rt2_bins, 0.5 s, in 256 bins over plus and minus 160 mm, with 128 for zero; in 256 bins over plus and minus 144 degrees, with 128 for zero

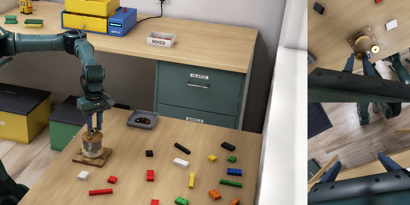R 341 -239 165, 0 0 -100, 0 100 0, 110. L 524 186 105, 0 1 -100, -54 -84 -1, 25. Base. Camera 1274 -1007 946, -36 81 -46, 90 43 5

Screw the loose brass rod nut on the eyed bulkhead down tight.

0 128 128 128 128 128 128 0 130 130 128 128 128 91 253 128 128 128
